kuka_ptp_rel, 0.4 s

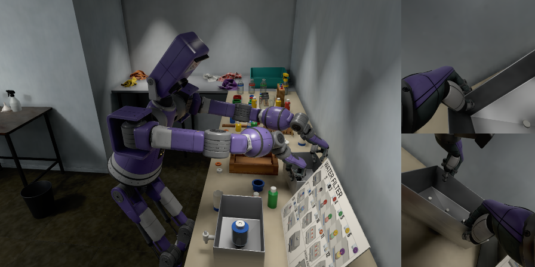R joints 116 -2 -108 61 67 -50 57, 625 126 96, 0 0 -100, 94 35 0, 0, tips 15 38 125, 24 53 125, 6 53 125, -10 40 66. L joints 94 34 -60 55 42 -64 40, 711 318 96, 0 0 -100, -94 -34 0, 3, tips 16 -36 124, 24 -53 126, 6 -53 126, -10 -40 66. Torso joints 432. Base. Camera 689 -962 818, -38 82 -43, 92 40 -4

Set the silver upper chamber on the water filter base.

R: PTP_REL {A1 0.79, A2 0.46, A3 0.55, A4 0.87, A5 0.37, A6 -0.76, A7 -0.13}
R: SET_thumb({thumb_x 3.0, thumb_y 15.7, thumb_z -7.9})
R: SET_index({index_x -2.1, index_y -7.6, index_z -2.9})
R: SET_middle({middle_x -0.9, middle_y -7.1, middle_z -3.9})
R: SET_ring({ring_x 0.0, ring_y 0.1, ring_z -3.6})
L: PTP_REL {A1 0.57, A2 0.28, A3 0.25, A4 0.74, A5 0.15, A6 -1.06, A7 -0.08}
L: GRIP(0.0)
L: SET_thumb({thumb_x -0.1, thumb_y -5.2, thumb_z -1.2})
L: SET_index({index_x -0.8, index_y 0.6, index_z -1.3})
L: SET_middle({middle_x 0.0, middle_y 1.9, middle_z -0.1})
